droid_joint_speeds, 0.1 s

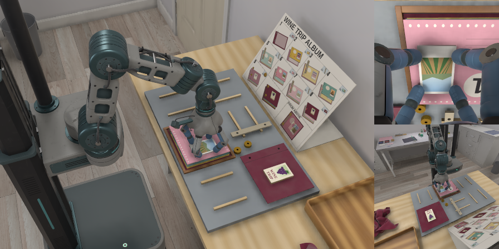R joints 81 -70 7 119 0 53 -57, 402 -225 68, 0 0 -100, 70 72 0, 64, tips 0 -41 157, 42 0 157, 0 42 157, -41 0 157. Torso joints 503. Base. Camera 59 -1006 1111, 23 63 -74, 94 -35 0

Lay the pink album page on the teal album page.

[0.00, 0.00, 0.00, 0.00, 0.00, 0.00, 0.00, 0.69, 0.000, 0.000, 0.000, 0.000, 0.000, 0.000, 0.000, 0.000, 0.000, 0.000, 0.000, 0.000, 0.000, 0.000, 0.000, 0.00]
